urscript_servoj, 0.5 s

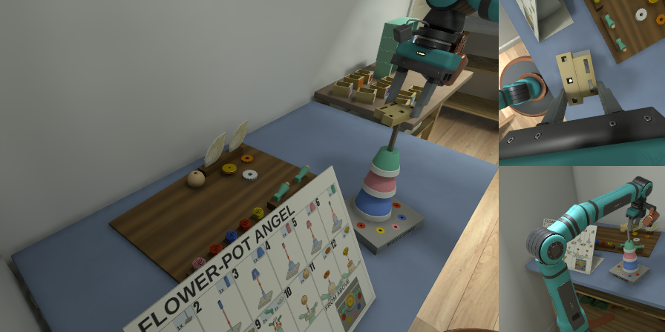R joints 14 -11 101 15 90 87, 539 -57 298, 5 25 -97, 98 -18 1, 52. Base. Camera 309 607 586, 59 -56 -58, -68 -73 1
servoj([0.2359, -0.1952, 1.7685, 0.2549, 1.5706, 1.5135])
rq_move(135)
set_base([0.000, 0.000, 0.0000])

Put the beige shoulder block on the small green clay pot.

servoj([0.2366, -0.1978, 1.8649, 0.2562, 1.4806, 1.4891])
rq_move(149)
set_base([0.000, 0.000, -0.0001])
